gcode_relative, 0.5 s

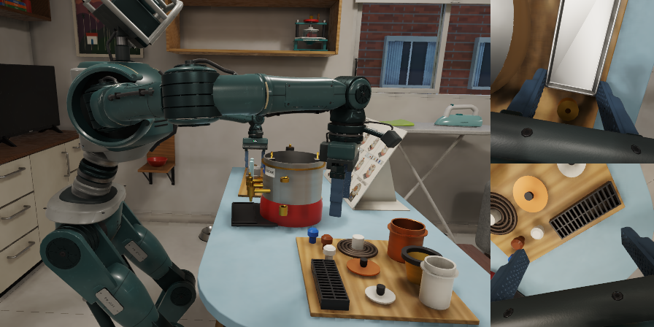R 519 -373 190, 0 -1 -100, -46 -89 1, 110. L 456 541 33, -4 -29 -96, -99 16 -1, 59. Base. Camera 267 -1037 428, 9 97 -24, 100 -9 2

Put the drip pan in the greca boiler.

T2 G91 G1 X-5.8 Y-23.8 Z101.5 A0.0 B0.2 C0.2 S52.0
